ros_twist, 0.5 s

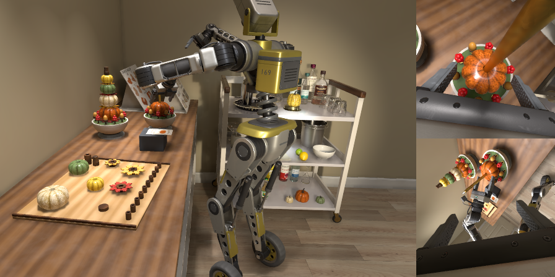R 557 -97 395, -12 75 -65, -26 -65 -71, 110. L 531 159 167, 60 -9 -79, -15 -99 1, 102. Base. Camera -742 1089 520, 66 -67 -34, -71 -71 4

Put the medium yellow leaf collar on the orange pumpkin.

right_twist: {linear: {x: 0.000, y: 0.000, z: 0.000}, angular: {x: 0.00, y: 0.00, z: 0.00}}
right_gripper: {position: 0.110}
left_twist: {linear: {x: -0.116, y: 0.178, z: -0.013}, angular: {x: 0.01, y: 0.02, z: 0.55}}
left_gripper: {position: 0.102}
cmd_vel: {linear: {x: 0.000, y: 0.000}, angular: {z: 0.000}}
